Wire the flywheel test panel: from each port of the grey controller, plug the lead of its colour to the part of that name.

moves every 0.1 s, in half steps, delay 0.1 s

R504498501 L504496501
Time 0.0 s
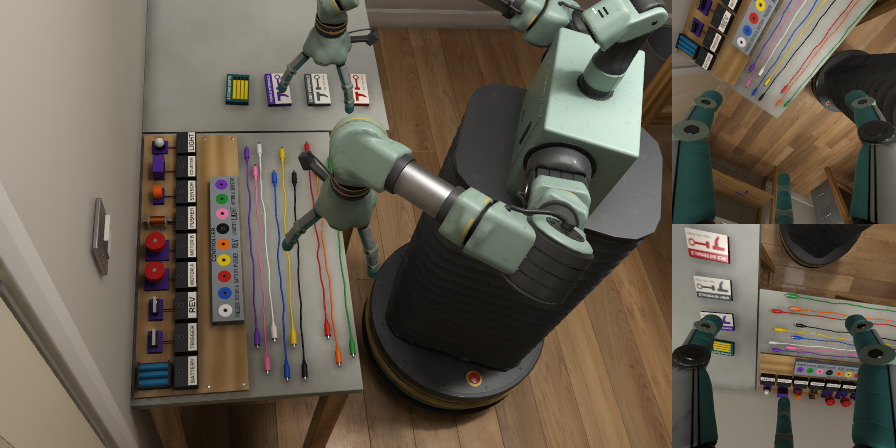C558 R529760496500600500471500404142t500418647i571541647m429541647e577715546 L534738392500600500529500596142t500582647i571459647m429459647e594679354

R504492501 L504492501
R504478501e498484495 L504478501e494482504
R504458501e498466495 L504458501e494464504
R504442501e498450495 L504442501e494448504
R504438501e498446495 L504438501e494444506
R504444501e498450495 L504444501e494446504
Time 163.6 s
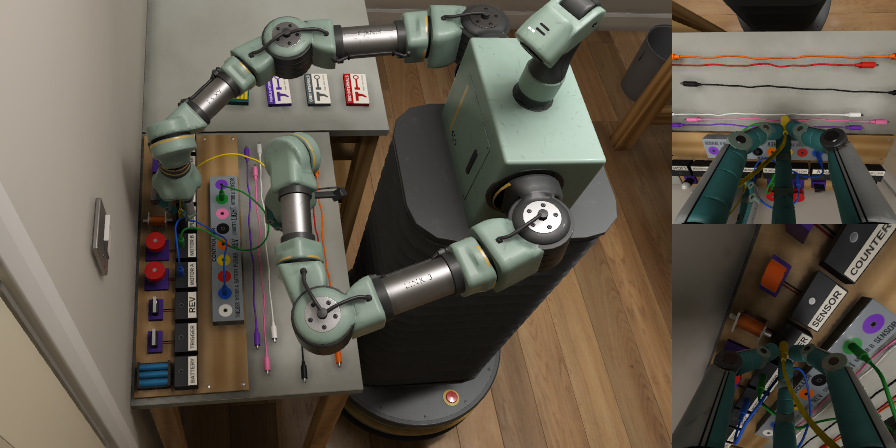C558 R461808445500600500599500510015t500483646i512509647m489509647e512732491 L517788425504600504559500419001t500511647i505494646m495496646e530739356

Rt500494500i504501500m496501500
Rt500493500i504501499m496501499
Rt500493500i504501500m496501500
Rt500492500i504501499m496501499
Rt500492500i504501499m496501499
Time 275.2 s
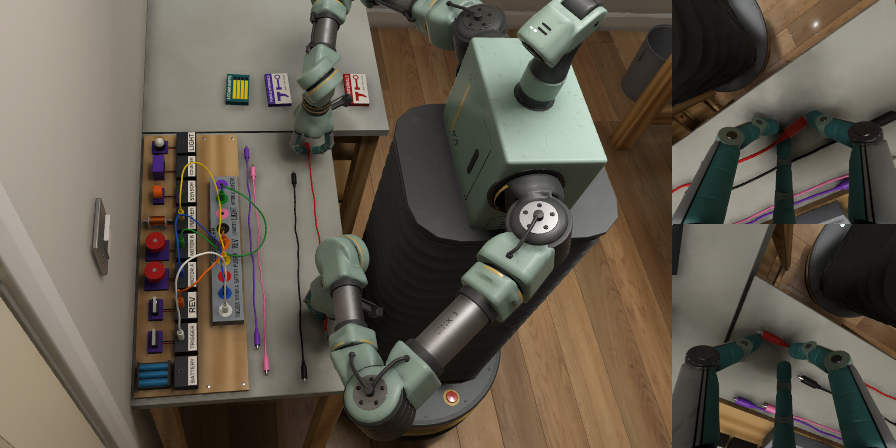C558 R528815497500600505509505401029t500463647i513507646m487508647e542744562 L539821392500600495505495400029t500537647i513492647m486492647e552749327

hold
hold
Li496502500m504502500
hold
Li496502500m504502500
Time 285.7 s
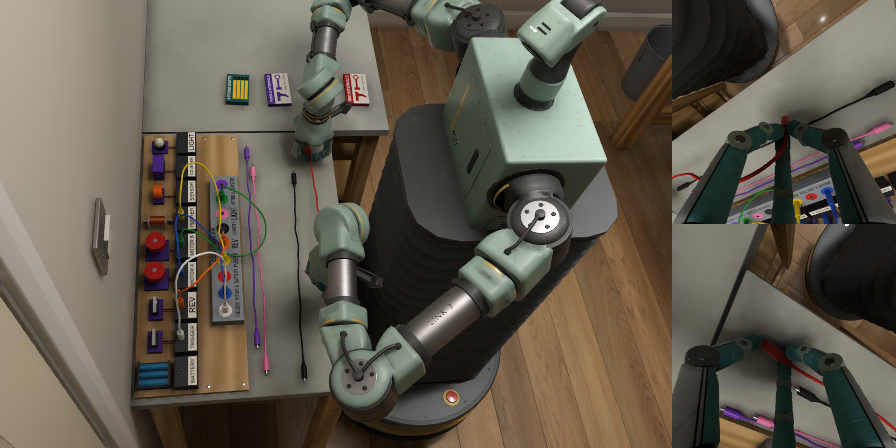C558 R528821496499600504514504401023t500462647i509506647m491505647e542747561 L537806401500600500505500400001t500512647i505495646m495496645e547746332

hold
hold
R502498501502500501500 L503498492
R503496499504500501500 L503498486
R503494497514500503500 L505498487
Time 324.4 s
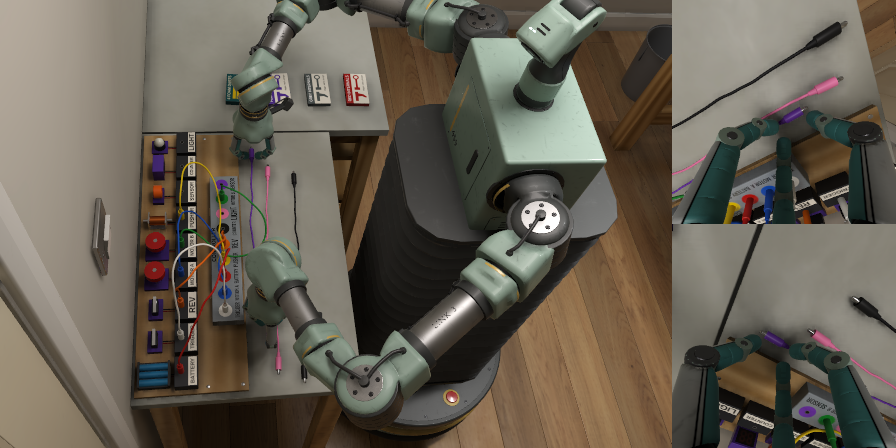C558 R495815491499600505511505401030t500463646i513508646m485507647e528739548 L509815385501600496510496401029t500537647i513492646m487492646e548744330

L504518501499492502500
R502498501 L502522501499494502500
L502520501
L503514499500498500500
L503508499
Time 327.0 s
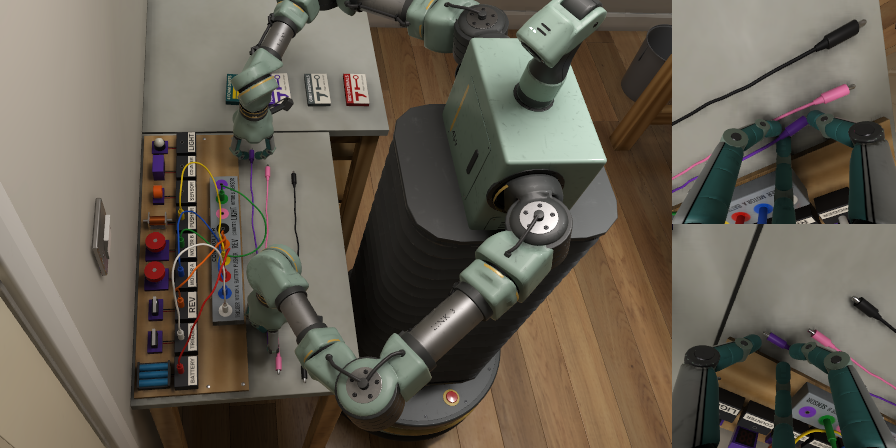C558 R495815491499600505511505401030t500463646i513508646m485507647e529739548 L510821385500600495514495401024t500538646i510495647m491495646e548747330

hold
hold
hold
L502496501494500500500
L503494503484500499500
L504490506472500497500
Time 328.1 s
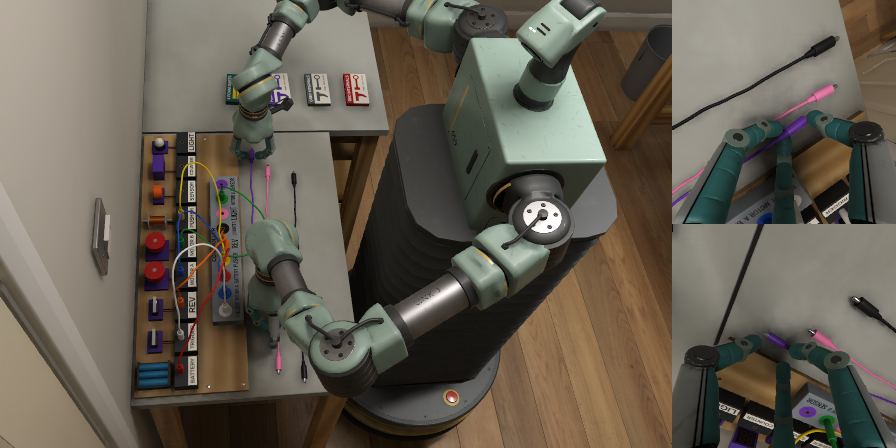C558 R495815491499600505511505401030t500463646i513508646m485507647e529739548 L511819385505593464513464408023t500538646i509495647m491495646e534741348

L506496506454500493500
L506496506453500495500
L506496506453500495500
L506496506456500493500
L507498504464500494500
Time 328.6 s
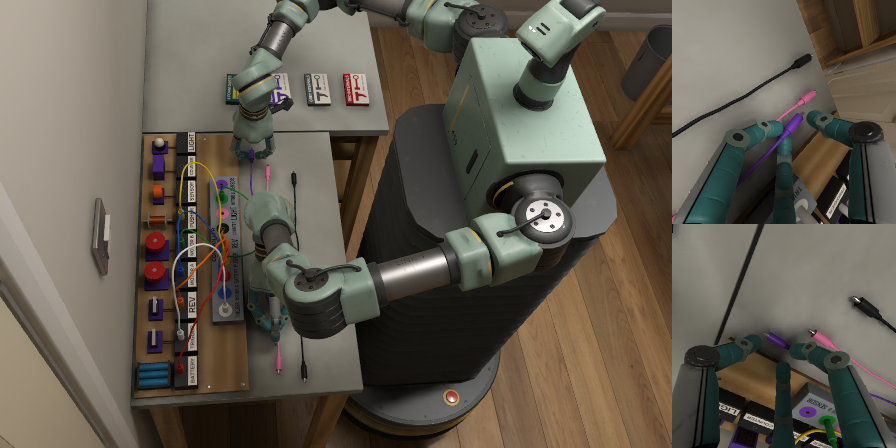C558 R495815491499600505511505401030t500463646i513508646m485507647e529739548 L512818386509574433511433427022t500538646i509495647m491495646e526738370

L505498504472500497500
L504498501484500499500
hold
hold
hold
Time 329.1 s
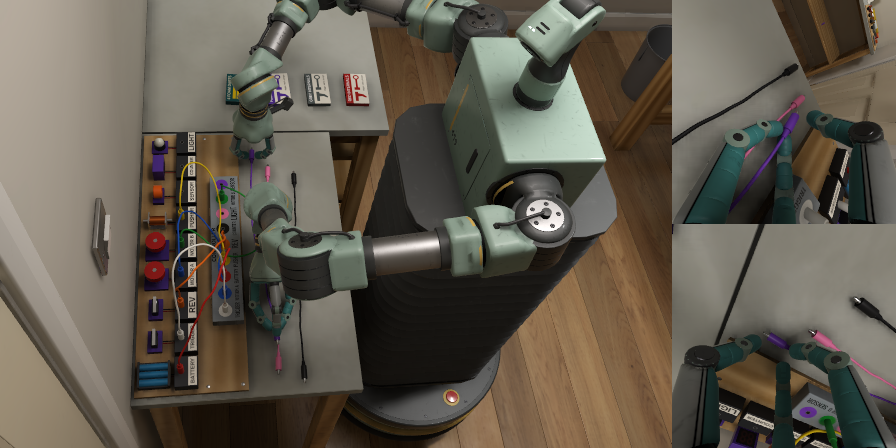C558 R495815491499600505511505401030t500463646i513508646m485507647e529739548 L512817386511562422509421439022t500538646i509495647m491495646e524739379

hold
hold
L503498497
hold
hold
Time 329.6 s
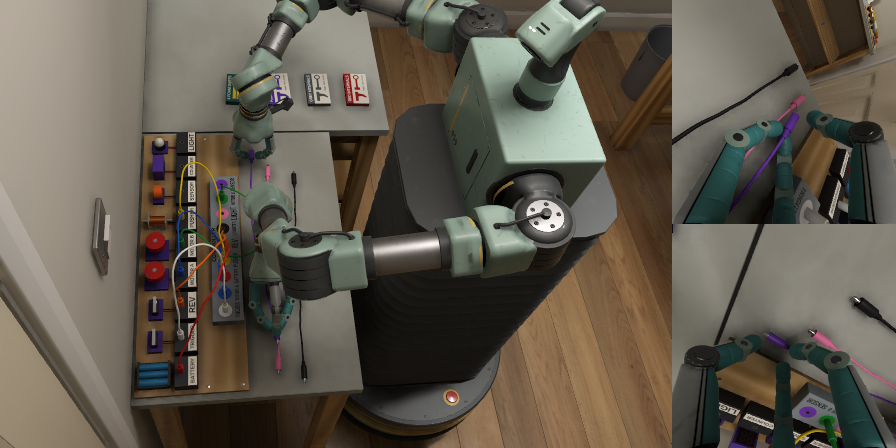C558 R495815491499600505511505401030t500463646i513508646m485507647e529739548 L512817386511562422509422439022t500538646i509495647m491495646e524739378

hold
Lt500493501i496502499m504502499
Lt500496502
Lt500496502
Lt500496502i498501499
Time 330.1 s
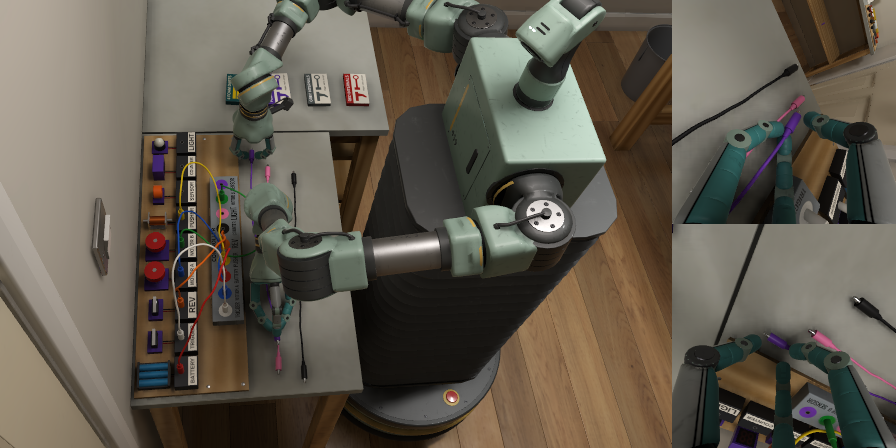C558 R495815491499600505511505401030t500463646i513508646m485507647e529739548 L512817386511562422509422439015t500533648i506497646m494497646e524739378

hold
Lt500495501
Lt500493501
Lt500493500
Lt500491499
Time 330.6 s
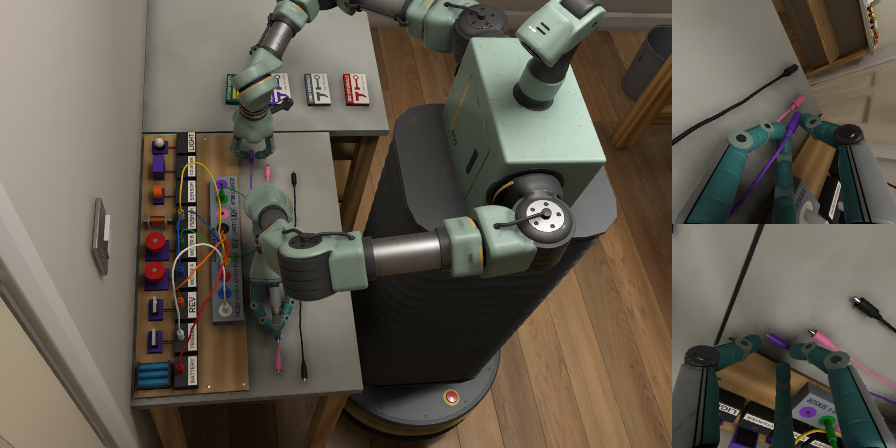C558 R495815491499600505511505401030t500463646i513508646m485507647e529739548 L512817386511562422509422439009t500524650i506497646m494497646e524739378

Lt500490498
Lt500489497
Lt500487495
Lt500486494i498503498m501502499
Lt500495498i501501500m499501500
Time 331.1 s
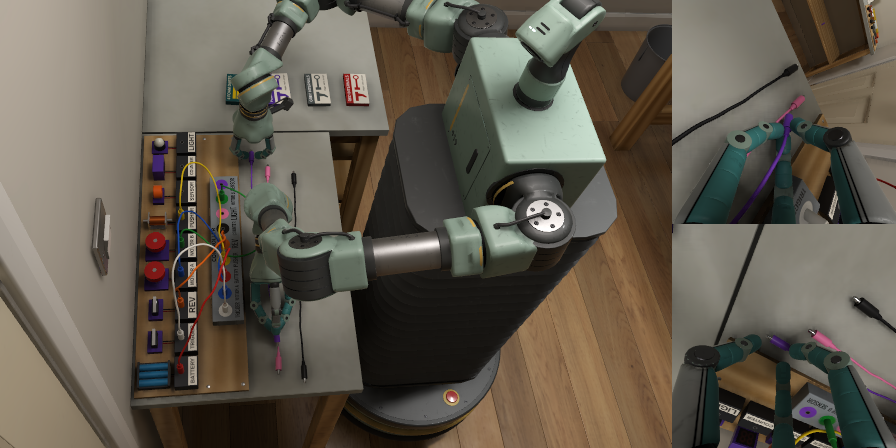C558 R495815491499600505511505401030t500463646i513508646m485507647e529739548 L512817386511562422509422439003t500512647i507494647m494496646e524739378

L502494501502500501500t500495498i493506496m507505496
L501488504508500501500t500491495i486510490m513508491
L499478508518500502500t500487493i483512488m517509489
L500468513528500503500t500485492i485510489m514509490e503470454
L500464513536500506500e506460441
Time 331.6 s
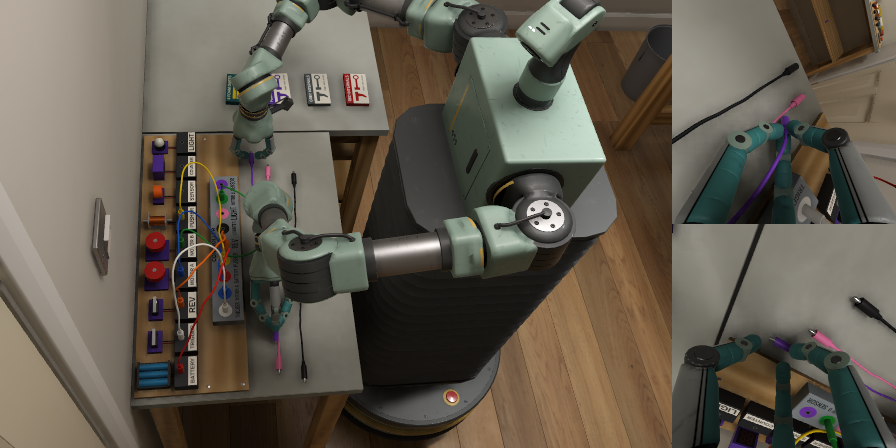C558 R495815491499600505511505401030t500463646i513508646m485507647e529739548 L512816388511567427510426433001t500512647i505495646m496497645e524736374

R503496497 L501466515542500506500
R504498495500502500500 L501472515544500507500
R503496492 L502478513546500507500
R504496489500504500500 L501482511546500507500
R502496488 L501484511547500505500
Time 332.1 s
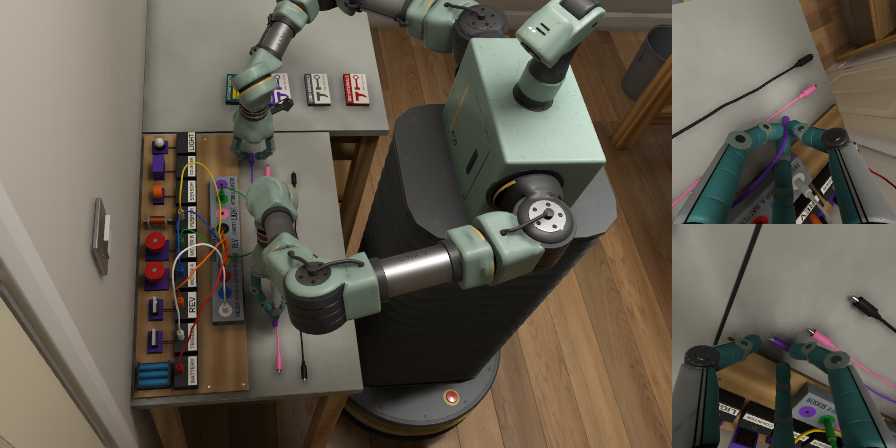C558 R495815490500600505510505401030t500463646i513508646m485507647e528739547 L512810392507588452512452413000t500512647i505495646m496497645e529732356

R503498486500504500500 L501484511547500505500
R504498489 L499484510546500507500
R503498491 L501486511544498507500
R504496495500502500500 L501486511542498506500
L501490509534500505500
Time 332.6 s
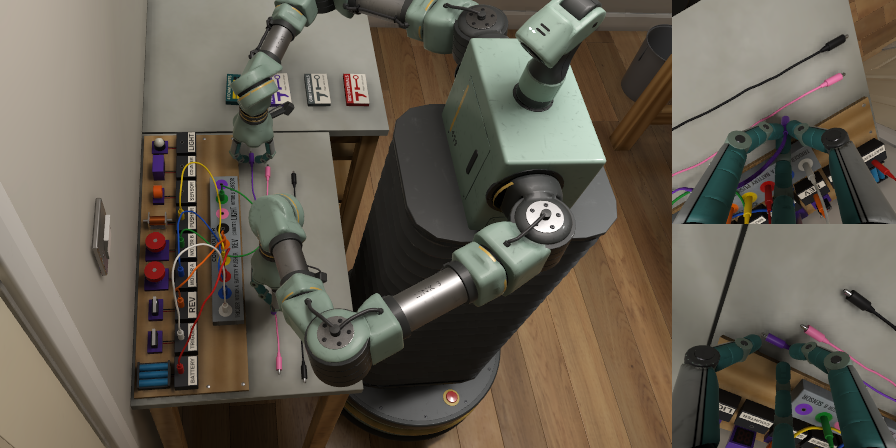C558 R495815488500600505508505400030t500463646i513508646m485507647e527740546 L511807396502599488514488402000t500512647i505495646m496497645e538737339

R503498499 L501490504524500504500
L501494503514500503500
hold
hold
hold
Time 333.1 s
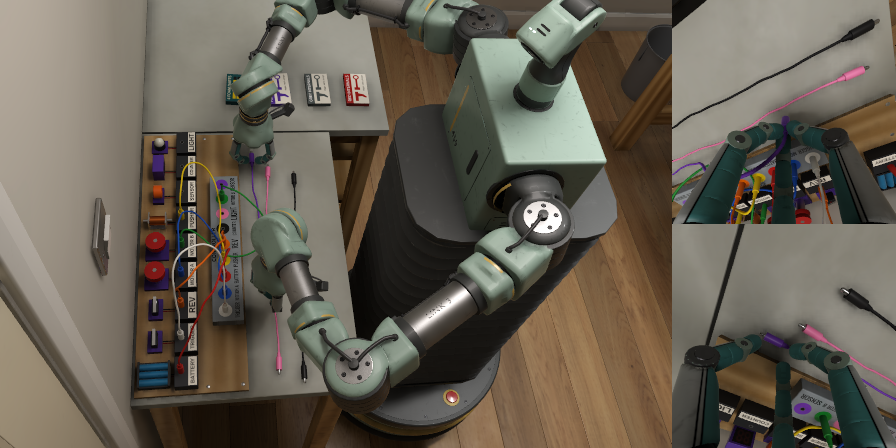C558 R495815487500600505508505400030t500463646i513508646m485507647e527740546 L511806397500600500514500401000t500512647i505495646m496497645e543740334

hold
R502504501500498500500
R503510499499496502500
R503518499
R503520499
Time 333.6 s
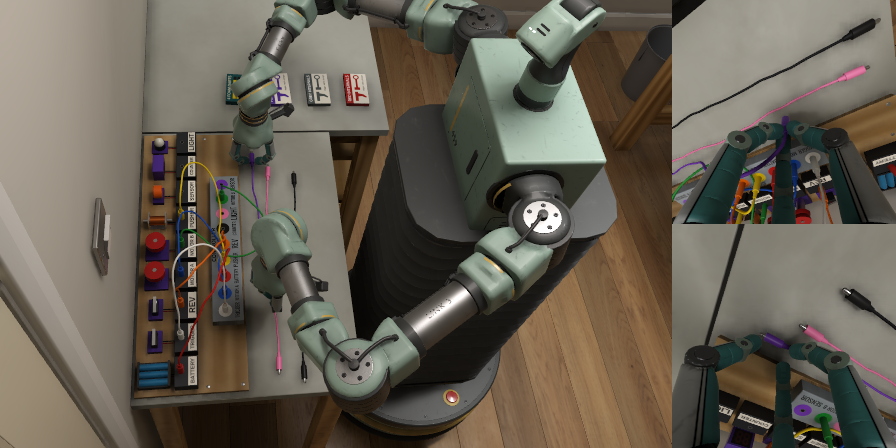C558 R495817487499600504509504401030t500463646i513508646m485507647e527741546 L511806397500600500514500401000t500512647i505495646m496497645e543740334

R502520501500498500500
R502514501
R502510501
R502506501
hold
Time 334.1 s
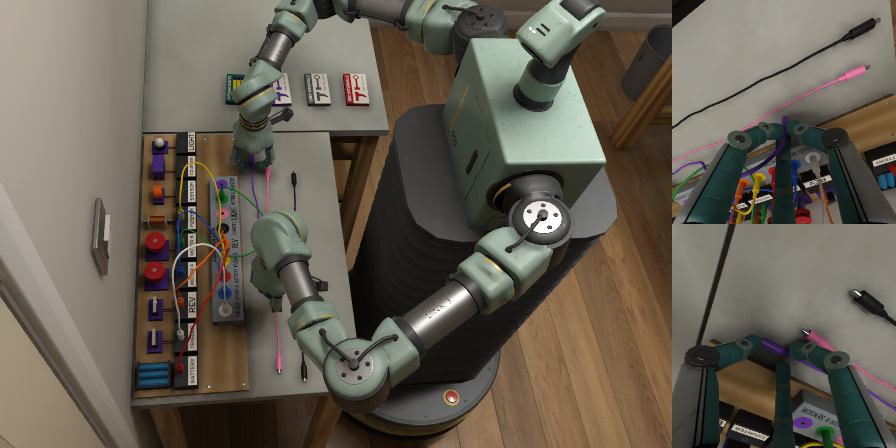C558 R495820487499600504510504401030t500462646i513508646m485507647e528743545 L511806397500600500514500401000t500512647i505495646m496497645e543740334

hold
hold
hold
R503498503
hold
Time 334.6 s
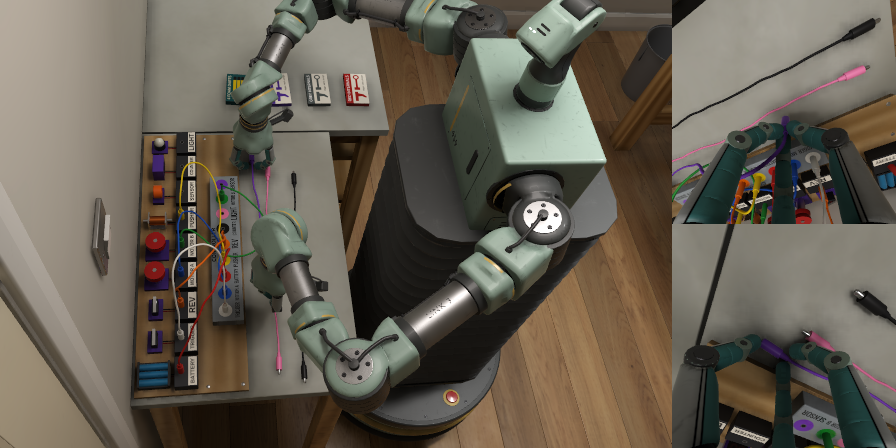C558 R495821488499600504510505401030t500462646i513508646m485507647e528743545 L511806397500600500514500401000t500512647i505495646m496497645e542740334

hold
hold
hold
hold
hold
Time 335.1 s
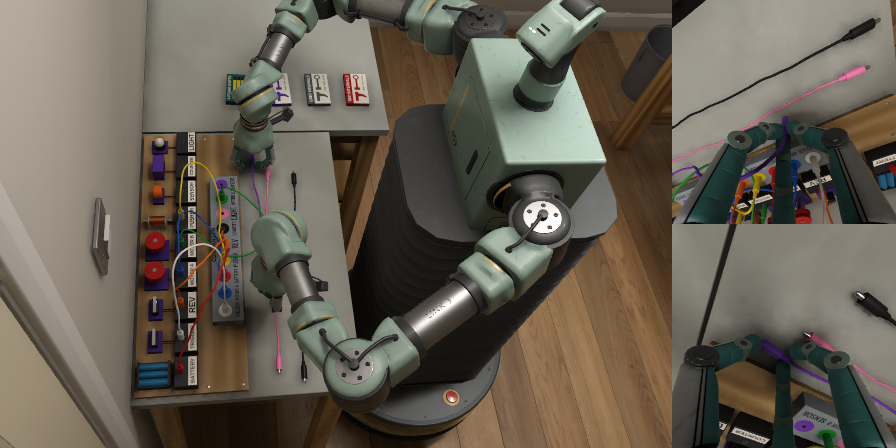C558 R495821488499600504510504401030t500462646i513508646m485507647e528743545 L511806397500600500514500401000t500512647i505495646m496497645e543740334

Ri497497500m504499500
hold
Ri497498500m504499500
Ri497499500m504498500
Ri498499500
hold
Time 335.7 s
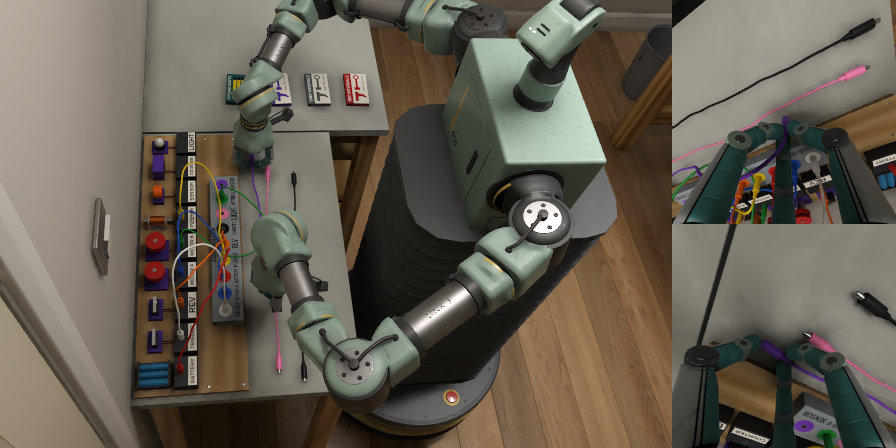C558 R495821488499600504510504401024t500462646i510505647m490506647e528743546 L511806397500600500514500401000t500512647i505495646m496497645e543740334

Rm502499499
Ri497499499m503498499
Ri496498498m504498498
Rm504497498
Ri495498498
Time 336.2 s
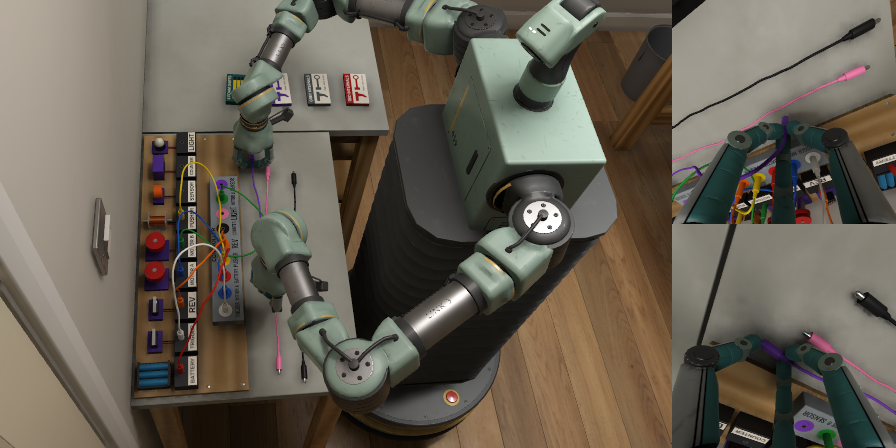C558 R495821488499600504510504401023t500462647i509505647m491505647e528743546 L511806397500600500514500401000t500512647i505495646m496497645e543740334

Rm504498498
hold
L503498499
L503498491
L505498480
R503498499502500501500 L507496473
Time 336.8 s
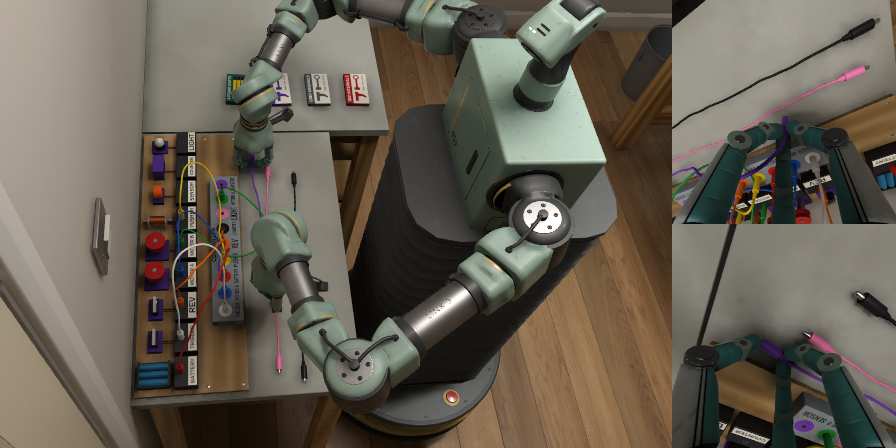C558 R495821488499600504510504401022t500462647i508504647m491504647e528743546 L511806396500600500514500401000t500512647i505495646m496497645e543740333

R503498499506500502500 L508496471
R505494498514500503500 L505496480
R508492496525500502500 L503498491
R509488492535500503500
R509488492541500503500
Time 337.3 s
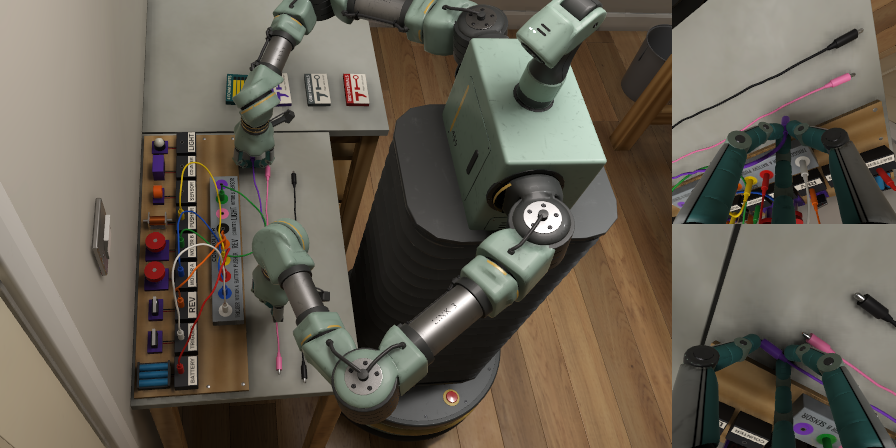C558 R496820488498599514510514402022t500462647i508504647m491504647e524741540 L511806392500600500514500401000t500512647i505495646m496497645e546739331

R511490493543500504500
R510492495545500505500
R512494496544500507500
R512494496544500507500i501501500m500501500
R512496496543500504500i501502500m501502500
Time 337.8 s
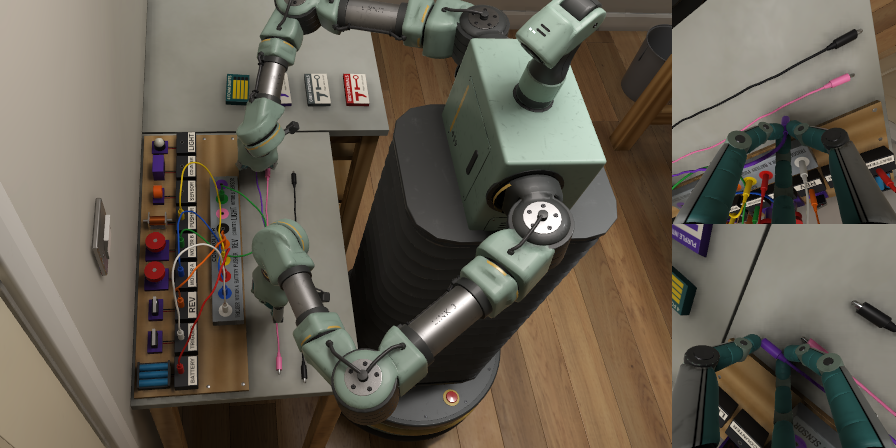C558 R498819487495589546509546412022t500462646i508504647m491504647e516737521 L511806392500600500514500401000t500512647i505495646m496497645e546739331

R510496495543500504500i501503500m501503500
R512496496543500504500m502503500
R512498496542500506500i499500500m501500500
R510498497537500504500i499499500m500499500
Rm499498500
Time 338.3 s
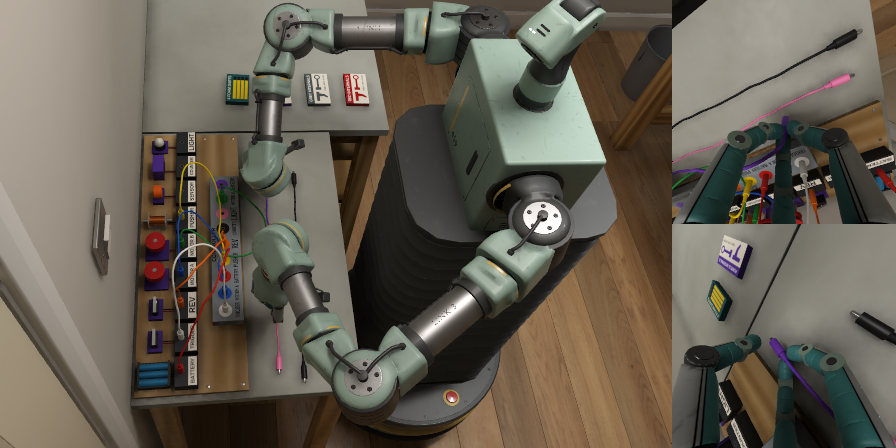C558 R500818487492569572507573432024t500462646i509506647m492507647e512736499 L511806392500600500514500401000t500512647i505495646m496497645e546739331

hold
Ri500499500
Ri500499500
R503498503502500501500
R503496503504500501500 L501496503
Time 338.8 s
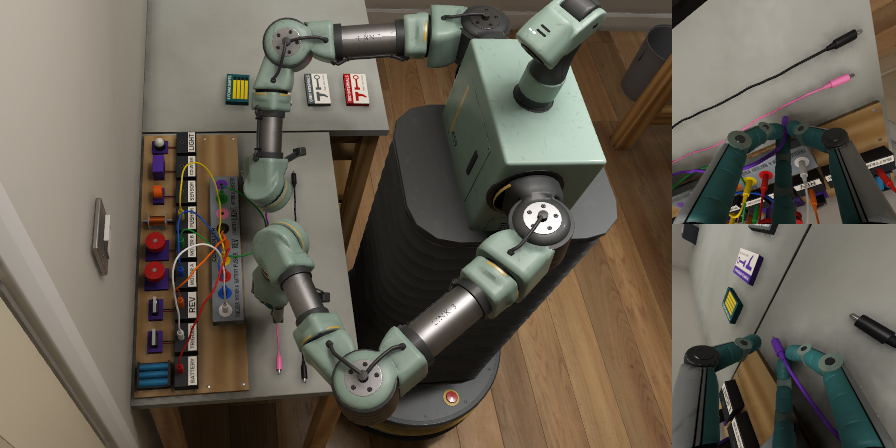C558 R500818487492564577507577437023t500462646i509505647m491505647e512736497 L512806392500600500514500401000t500512647i505495646m496497645e546739331

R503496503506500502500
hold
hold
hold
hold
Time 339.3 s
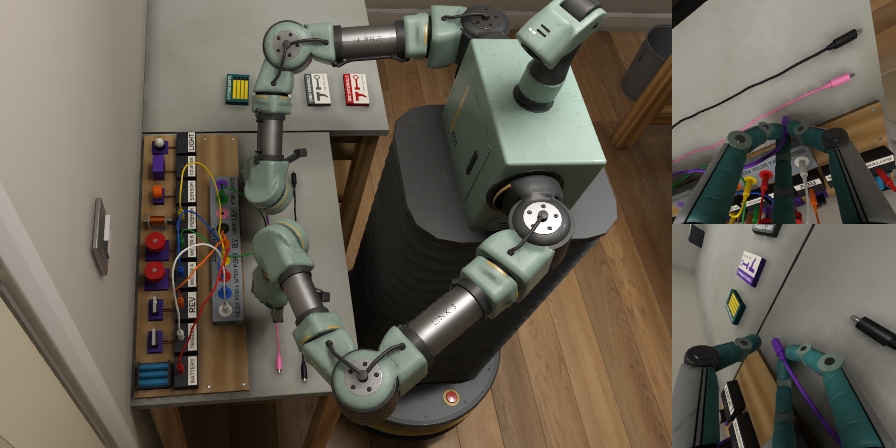C558 R500817487492562578506579439023t500462646i509505647m491505647e512737495 L511806392500600500514500401000t500512647i505495646m496497645e545739331

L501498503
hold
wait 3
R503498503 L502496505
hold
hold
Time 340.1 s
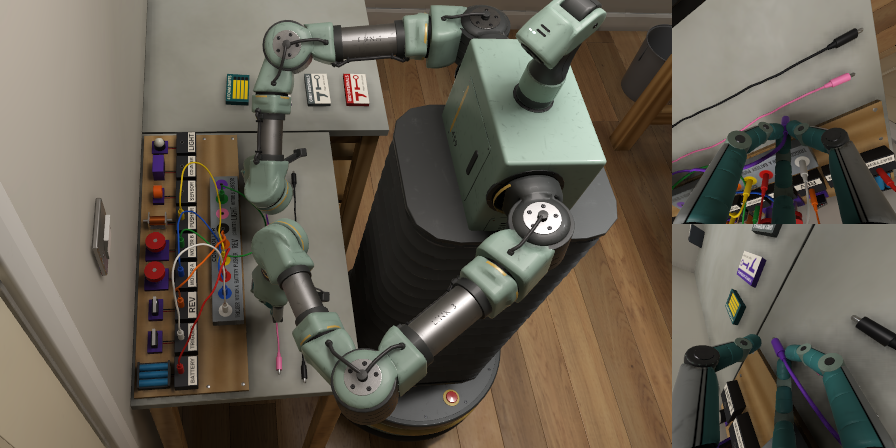C558 R501817487492562578506579439023t500462646i509505647m491505647e512737496 L511806392500600500514500401000t500512647i505495646m496497645e545739331

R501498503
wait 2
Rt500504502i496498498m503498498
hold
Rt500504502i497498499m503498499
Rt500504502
